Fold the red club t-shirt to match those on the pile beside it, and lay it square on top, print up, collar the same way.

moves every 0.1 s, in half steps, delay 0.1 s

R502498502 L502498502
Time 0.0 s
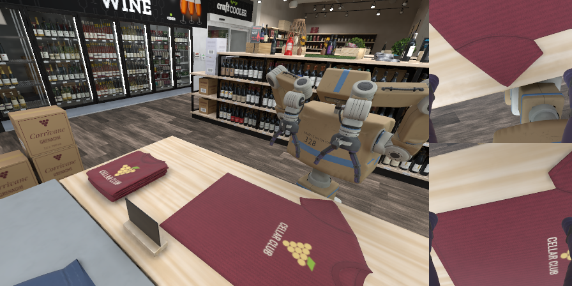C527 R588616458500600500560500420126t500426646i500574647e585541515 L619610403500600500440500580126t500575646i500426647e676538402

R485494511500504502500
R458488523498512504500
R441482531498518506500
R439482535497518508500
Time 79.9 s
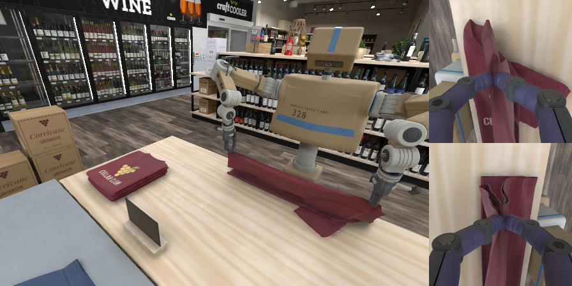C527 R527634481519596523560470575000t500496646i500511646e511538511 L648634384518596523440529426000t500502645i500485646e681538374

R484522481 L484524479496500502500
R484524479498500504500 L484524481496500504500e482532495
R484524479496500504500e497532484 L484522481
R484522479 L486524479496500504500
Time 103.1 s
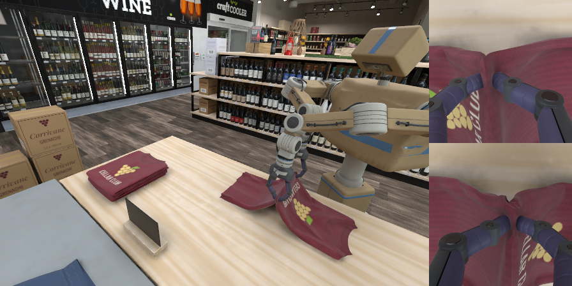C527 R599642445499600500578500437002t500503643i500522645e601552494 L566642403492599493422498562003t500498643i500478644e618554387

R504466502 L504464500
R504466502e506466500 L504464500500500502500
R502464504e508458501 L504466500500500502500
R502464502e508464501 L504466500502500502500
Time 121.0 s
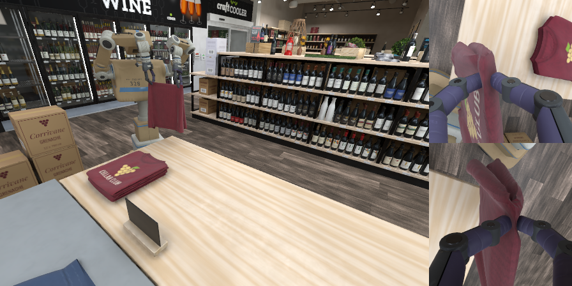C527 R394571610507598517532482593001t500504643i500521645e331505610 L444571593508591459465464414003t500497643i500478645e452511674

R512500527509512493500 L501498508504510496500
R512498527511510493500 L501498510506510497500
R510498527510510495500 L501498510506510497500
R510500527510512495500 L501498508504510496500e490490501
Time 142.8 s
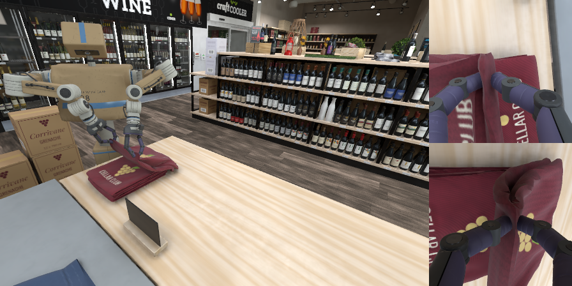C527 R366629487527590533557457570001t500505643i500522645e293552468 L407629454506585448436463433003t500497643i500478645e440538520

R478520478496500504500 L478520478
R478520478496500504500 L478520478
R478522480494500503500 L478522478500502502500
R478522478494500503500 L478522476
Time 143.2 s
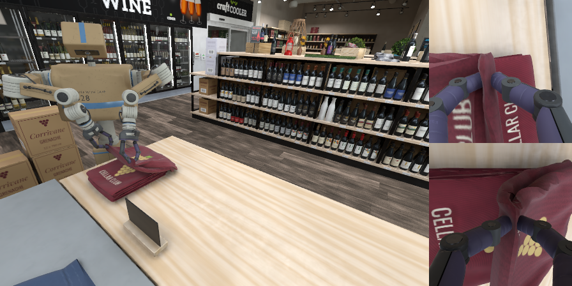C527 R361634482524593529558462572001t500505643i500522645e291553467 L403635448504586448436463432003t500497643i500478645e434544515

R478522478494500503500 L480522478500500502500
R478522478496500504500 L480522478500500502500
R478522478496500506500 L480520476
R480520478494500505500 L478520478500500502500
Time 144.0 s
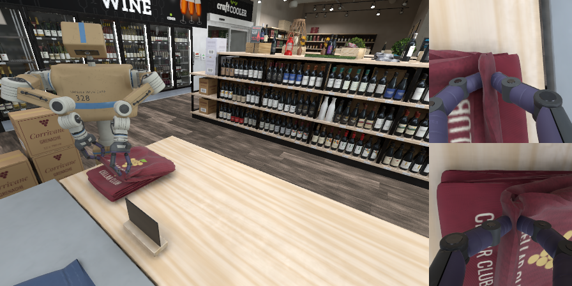C527 R353645471519596523560471575001t500505643i500522645e290556466 L395645439502586449437462432003t500497643i500478645e425552508

R487510489 L487512487
R494502500
hold
hold
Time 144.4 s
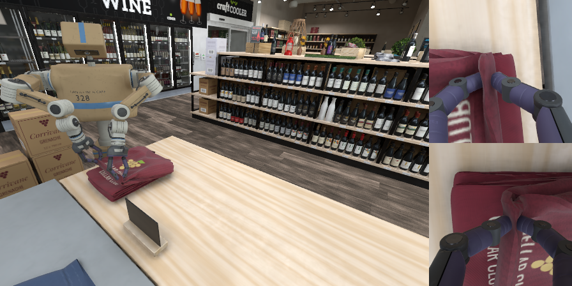C527 R351647469517596521560472575001t500505643i500522645e290558466 L393647436501586450437462433003t500497643i500478645e422555506

R498496502
hold
R496498502 L498498502
R494500500498498502500 L496500498
R492502495 L492502495
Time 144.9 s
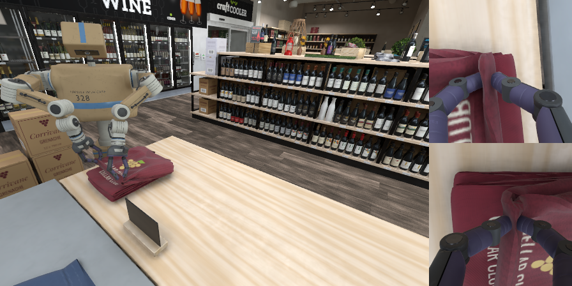C527 R351647469517596521560473575001t500505643i500522645e289558466 L393647436501586449437461433003t500497643i500478645e422555506

R490504495498500502500 L492504495498500502500
R490504495496500502500 L492504495
R490504495 L492502495
R490502495498500502500 L492502495
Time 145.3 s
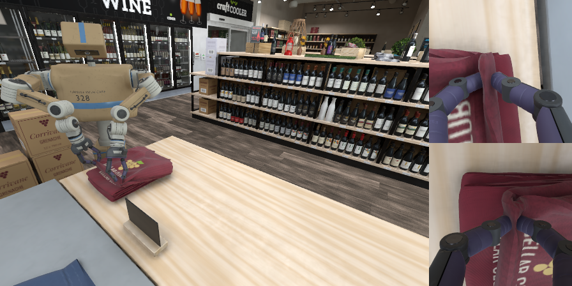C527 R350649467516597519560475576001t500505643i500522645e289558466 L391649434501586449437461433003t500497644i500478645e420557506

R490502495 L493502493
R492502495498500502500 L493504493
R490504495 L490504495500500502500
R490504495498500502500 L492502495
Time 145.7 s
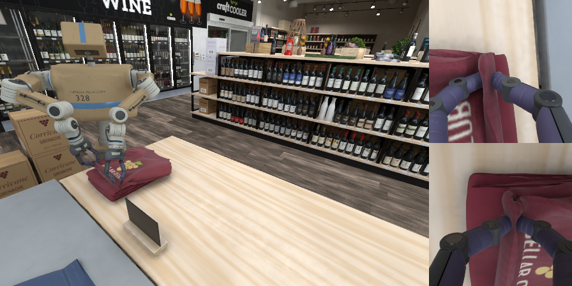C527 R348650466515597518561477576001t500505643i500522645e290558466 L390650433500586449438460433003t500497644i500478645e418558505

R490504495 L493502493500500500500
R492504497498500502500 L493502493
R490502495 L492504495
R490502495 L492504495
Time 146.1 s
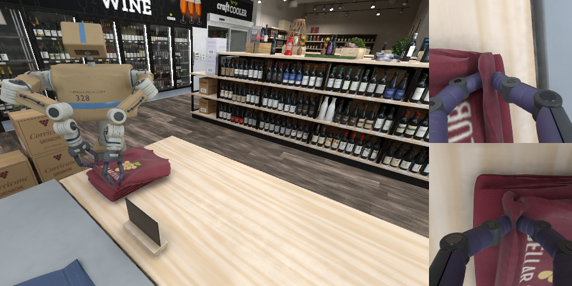C527 R347651464514598517561478576001t500504643i500522645e289559466 L389651431500586449438460432003t500497644i500478645e416560504

R492504495498500502500 L492504495
R492506497 L492504495
R492506497 L492506495
R498498502 L498496502
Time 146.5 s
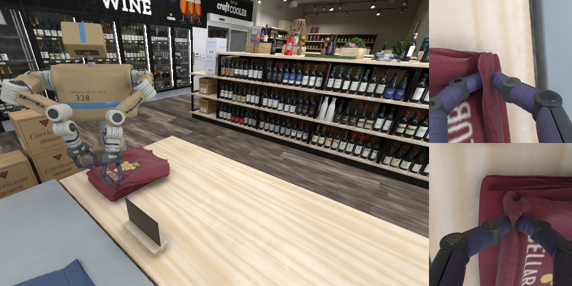C527 R346653463513598516561479576001t500504643i500522645e289559466 L388652430500586450438461432003t500497644i500478645e414561504

R500494504
hold
L500500502
hold
hold
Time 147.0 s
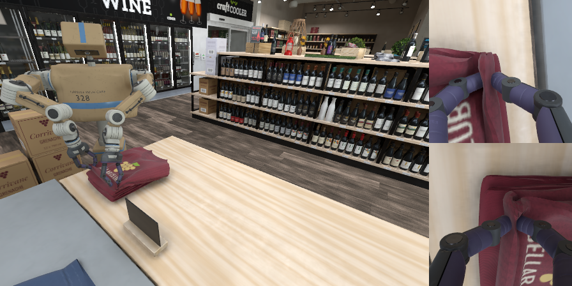C527 R346652463513598516561479576001t500504643i500522645e289559466 L388652430500586449438461433003t500497644i500478645e414561504

hold
R496496502t500513492i500469487 L498498500500500502500t500485491i500531487
R494496500t500475509i500501504 L496496498t500523509i500499505
R494496498t500435508i500536505 L494494498t500564507i500460505
R492496497t500431503i500550501 L494494498t500572501i500448500
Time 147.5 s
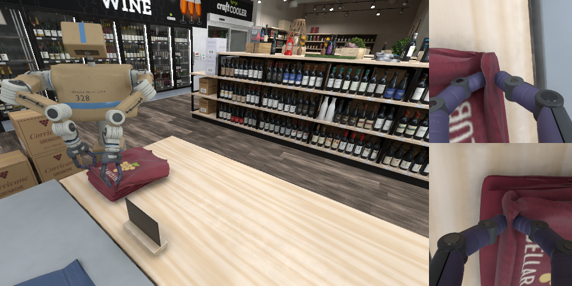C527 R345652463513598516561479576032t500478652i500527650e289559466 L387651429499586449438460433031t500522653i500475650e414561504

R494496498t500449494i500549496 L496494500t500550494i500442493
R496494498t500476493i500526495 L502502502t500524493i500442486
R498494496 L504504504i500444481
R498492496 L505506506i500445477
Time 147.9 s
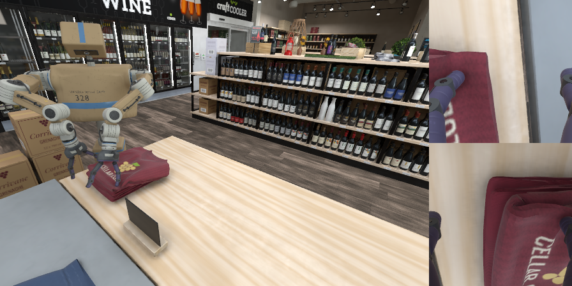C527 R344652461513598516561479576126t500426646i500574647e288559466 L385648427500586449438460433114t500575646i500444652e412560503

R498488498 L505504506502500500500i500451474
R498482500 L505498508t500499500i500459475
R498478500 L503490506
R496476502t500501500 L502480504t500499500i500490491
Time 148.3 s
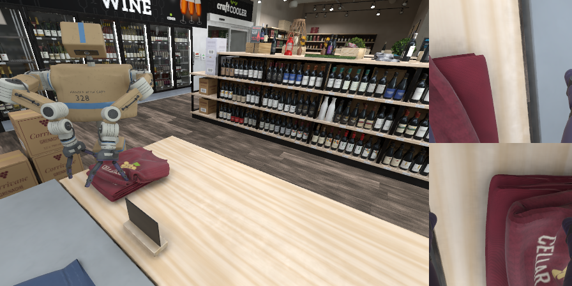C527 R344649460513598516561479577126t500425646i500574647e287557465 L386647427500587450437461432126t500575646i500399631e412559503

R496470504 L502470506i500501500
R498464504 L503462508i500509506
R500460504 L505460510i500520513
R500460504 L507460513i500521512
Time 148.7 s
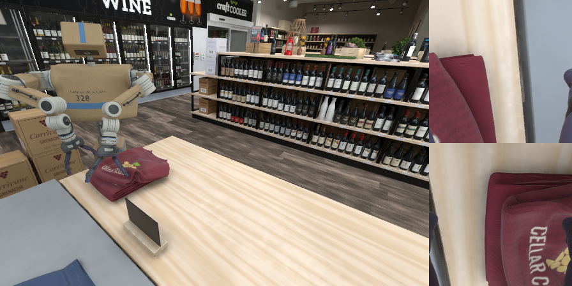C527 R343643460513598516561480576126t500426646i500574647e286554465 L386641428500586449438460433126t500575646i500405636e414555504

R502460504 L507460511i500516507
R500460504 L507460511i500507502
R500460504 L505460510
R500462506 L507462511i500500499
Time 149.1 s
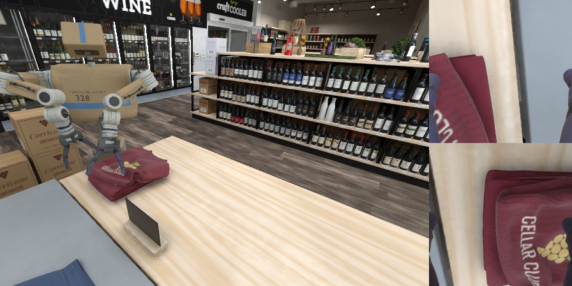C527 R344635461513598516561479577126t500426646i500574647e285549465 L388633430499586449438460433126t500575646i500426647e417549505

R499464512 L513464515504500498500
R499464516 L518464520508500499500
R499466518 L522466522510500499500
R500468520 L522468522510500499500
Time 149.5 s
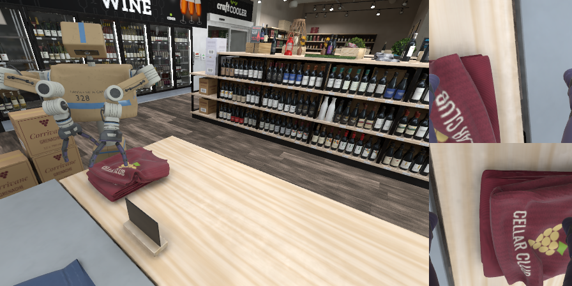C527 R344627463513598516561480576126t500426646i500574647e284544466 L391626433500588453438463431126t500575646i500426647e420544507

R500466520502500498500 L522466522510500499500
R498466520 L522466522508500499500
R498466520 L522466520508500499500
R498466520 L524466520510500499500
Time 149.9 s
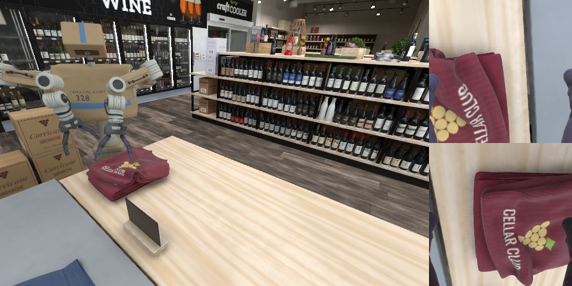C527 R344619467514598517561479576126t500426646i500574647e282539466 L397618438501591459437468429126t500575646i500426647e424537511

R498466520e499474508 L522468522510500499500
R499466518e499468510 L522466522510498499500
R498466520e499466512 L522466522510500499500
R500466520 L522466522508500499500
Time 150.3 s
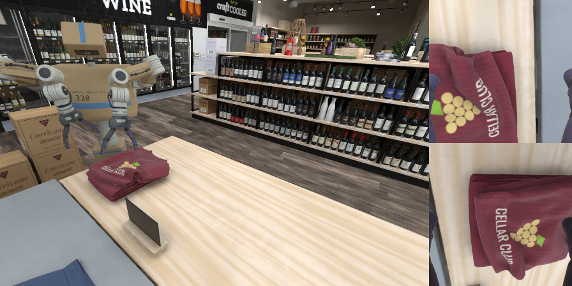C527 R344613470514598517561479576126t500426646i500574647e281535467 L402612442501594465437473427126t500575646i500426647e425533513

R500466520502500498500 L524466522508500497500
R501466518 L522466522510500499500
R497466518 L520468520510498499500
R498464520 L522468522510500499500
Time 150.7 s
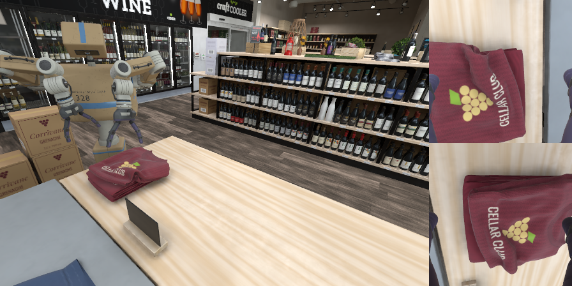C527 R344605474515597517561477576126t500426646i500574647e280529469 L408605447502596472437479425126t500575646i500426647e427528516

R498466520 L522466522510500499500
R498466520e503474514 L522466522510500499500
R498466520502500500500e499470516 L522466522508500497500
R498466520e499474514 L520468522508500497500
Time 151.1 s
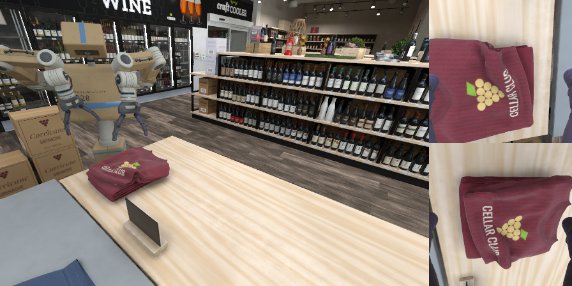C527 R345599477514597517561478576126t500426646i500574647e280525471 L412599450502597478437484424126t500575646i500426647e426524518

R499466518 L522466522510498499500
R499468518 L520468522510500499500e480478504
R498468520 L520468520508500499500e475474506
R499468518500500498500 L518468520508500499500
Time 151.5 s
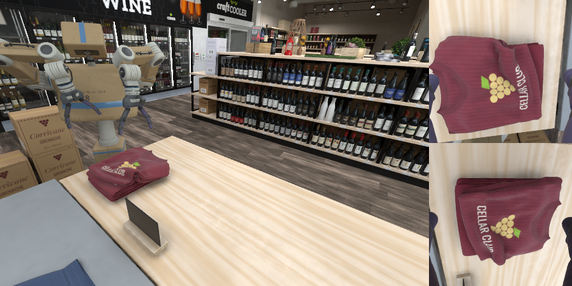C527 R345592482515597518561477576126t500426646i500574647e279519475 L418592455504599485437490423126t500575646i500426647e424518521

R499478512 L511478515
hold
L500498502
R498498502
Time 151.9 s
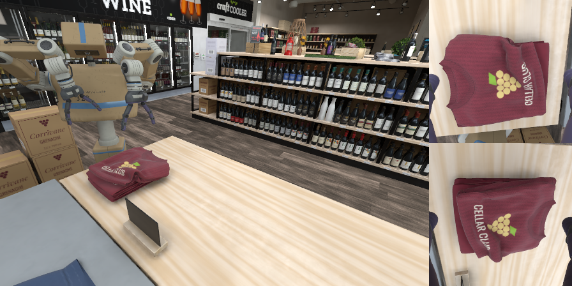C527 R345589483515597518561476576126t500426646i500574647e279518475 L420589457504599487437492423126t500575646i500426647e423517521

Lt500494500i500506500
L492508501498504498500t500488500i500512500
L488518497496510496500t500488500i500511500
L488522495496512496500t500490500i500511500
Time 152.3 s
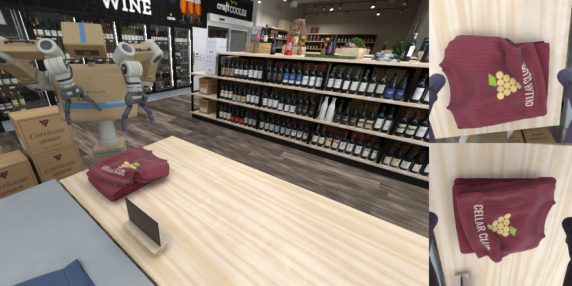C527 R345589483515597518561476576126t500426646i500574647e279518475 L419592456505599486434492425110t500564646i500437647e423517521

L488522495496512496500t500493500i500511500
L486522497496514498500t500495500i500511500
L486522495494514498500t500495500i500511500
L488522495494512498500t500494500i500511500
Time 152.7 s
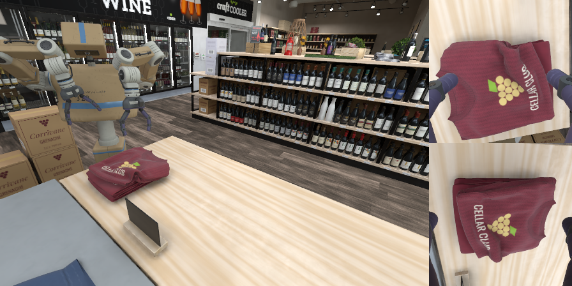C527 R345589483515597518561476576126t500426646i500574647e279518475 L417596454506598483428492431091t500556646i500448647e424519520

L488522495494512496500t500493500i500511500
L486520495494512496500t500492500i500511500
L486520495496512498500t500492500i500512500
L488522497496514498500t500492500i500512500
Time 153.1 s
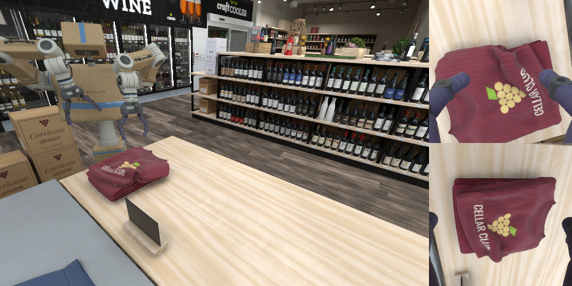C527 R345589483515597518561476576126t500426646i500574647e279518475 L415601452507597479422492439069t500547646i500461647e425521519

L488522497494514498500t500492500i500512500
L486522495494512498500t500491500i500513500
L486520495494512498500t500488500i500513500
L486522495494512496500t500488500i500513500
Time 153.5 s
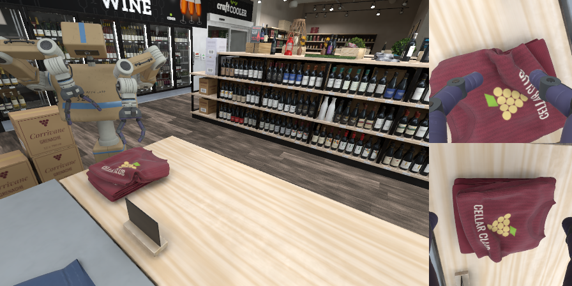C527 R345589483515597518561476576126t500426646i500574647e279518475 L412607451506596474415492448040t500535647i500478647e427524518

L488522495496512496500t500487500
L488522495496514496500t500487499i500507499
L488522495494514498500t500487499i500505499
L486520495494512498500t500497499i500505498
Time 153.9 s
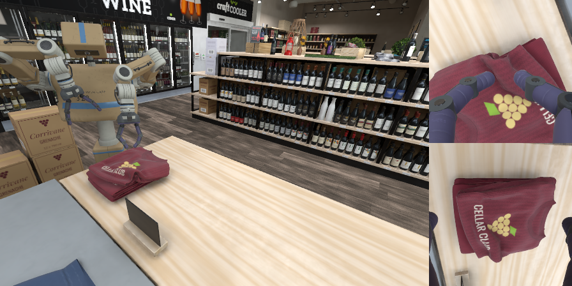C527 R345589483515597518561476576126t500426646i500574647e279518475 L410613449506595471410493457014t500518646i500488647e427527517

L488520495494512498500t500490496i500518492
L488520495496512498500t500496500i500500501
L488522495496512496500t500498501i500496502
L486522495494512496500t500500502
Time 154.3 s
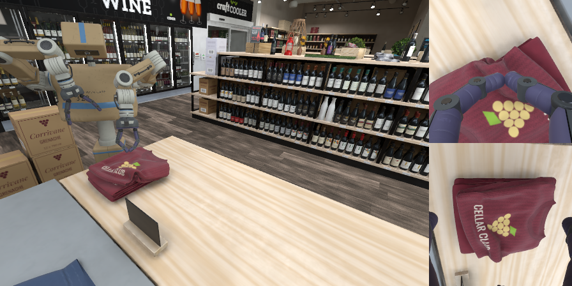C527 R345589483515597518561476576126t500426646i500574647e279518475 L408618447506594468406494465003t500512645i500493645e426530515

L488522495494512498500t500496498i500507497
L488522495494514498500t500487494i500521490
L488520495494514496500t500500501i500498501
L486520495496512496500t500502502
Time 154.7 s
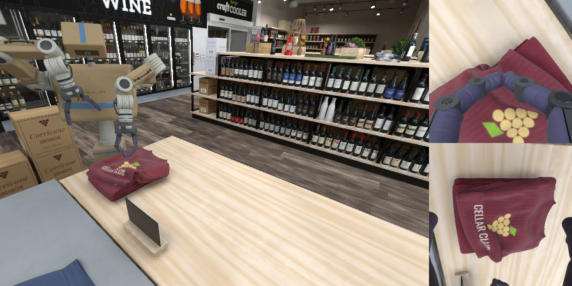C527 R345589483515597518561476576126t500426646i500574647e279518475 L405623445505593463403495475000t500509644i500497644e426533514

L486522495496512498500
L489522493494512498500i500496501e505526492
L490522495494512498500e507530493
L488520495494514498500e503526492
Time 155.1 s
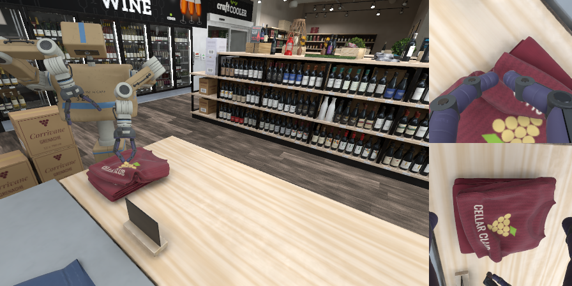C527 R345589483515597518561476576126t500426646i500574647e279518475 L403628444504592461402496482004t500511646i500490646e426536512

L488522495494514496500e501526492
L488522495494512496500e501528492
L488522495496510498500e499528492
L490526495498508498500e497530492
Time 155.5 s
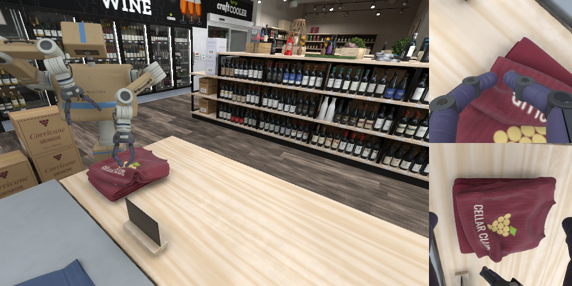C527 R345589483515597518561476576126t500426646i500574647e279518475 L401633442502590457400499492005t500511646i500489647e427541511

L492528497
L496530500
L496532502
L496530502e498536494
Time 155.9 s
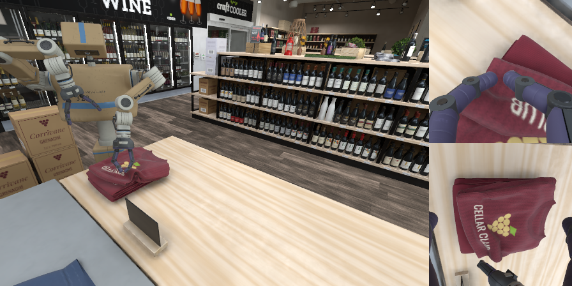C527 R345589483515597518561476576126t500426646i500574647e279518475 L400640441502590457400500495005t500511646i500489647e426546509

L494530500e502544496
L496532500e496536496
L498530500
L498518502
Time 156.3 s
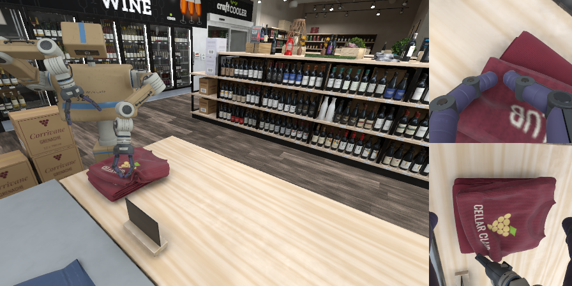C527 R345589483515597518561476576126t500426646i500574647e279518475 L399648441502590457400500495005t500511646i500489647e426554508

hold
hold
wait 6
L498498502
L498504502
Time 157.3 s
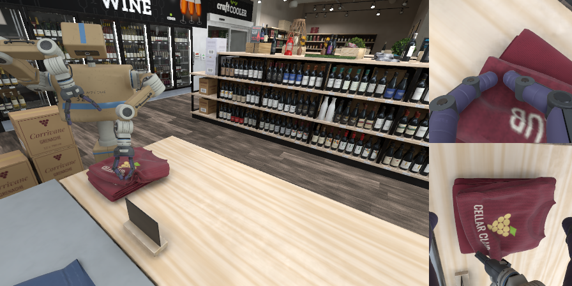C527 R345589483515597518561476576126t500426646i500574647e279518475 L399650440502590457400499495005t500511646i500489647e425555508

L500508502
L500508502
L498508504
L498508504
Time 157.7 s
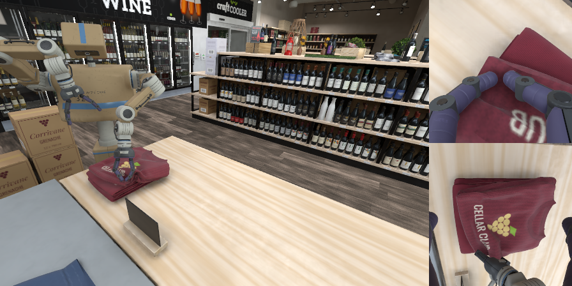C527 R345589483515597518561476576126t500426646i500574647e279518475 L399652440502590457400500495005t500511646i500489647e425557508

L498508502
L500508502
L500510502
L500510504
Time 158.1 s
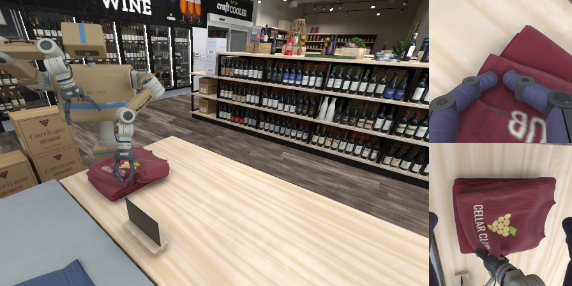C527 R345589483515597518561476576126t500426646i500574647e279518475 L399654440502590457400499495005t500511646i500489646e424558507

L500494504
Lt500501501
hold
hold
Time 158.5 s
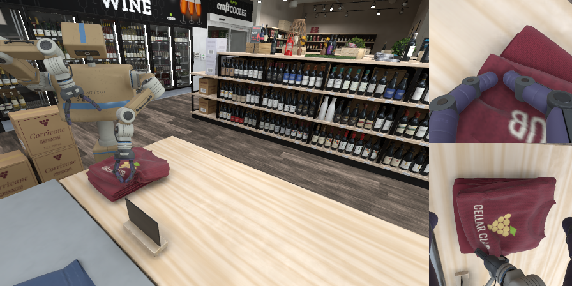C527 R345589483515597518561476576126t500426646i500574647e279518475 L399654440502590457400499495005t500511646i500489646e425558507

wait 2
L498498502
L494498498
L490498495
L489496493
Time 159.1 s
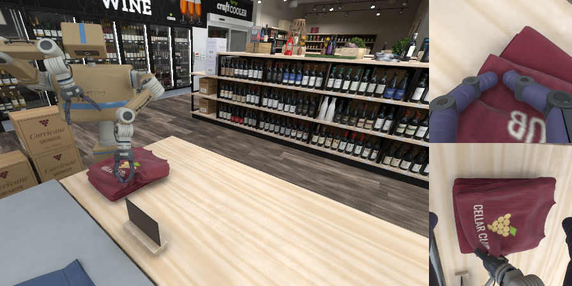C527 R345589483515597518561476576126t500426646i500574647e279518475 L399654440502590457400499495005t500511646i500489646e424558507

L487496493
L487496493
L489496493
L489494493t500501500
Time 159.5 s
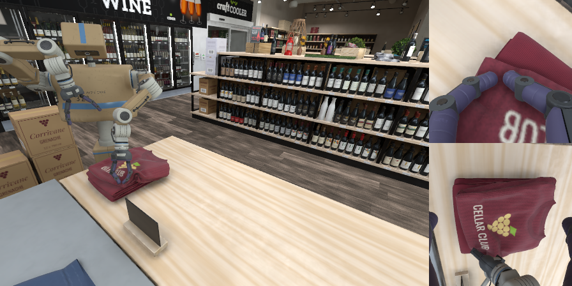C527 R345589483515597518561476576126t500426646i500574647e279518475 L396653438502590457400500495005t500511646i500489646e421559506

L488496495i500500501
L489496493
L489496493
L489496493t500499500
